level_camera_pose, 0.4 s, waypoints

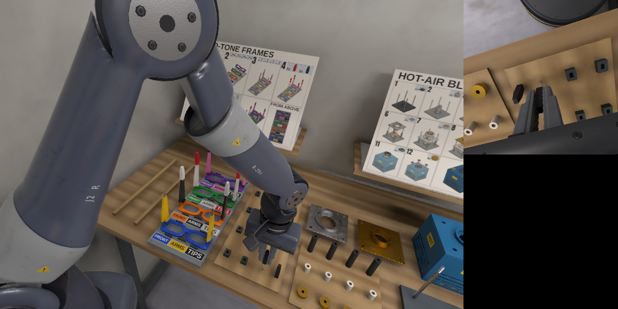R 121 512 343, 1 100 1, -91 0 40, 9. Camera 568, 4 55 83, 100 -8 0
R530628336501600501409500540009

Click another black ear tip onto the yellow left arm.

R523607339501600501409500541000
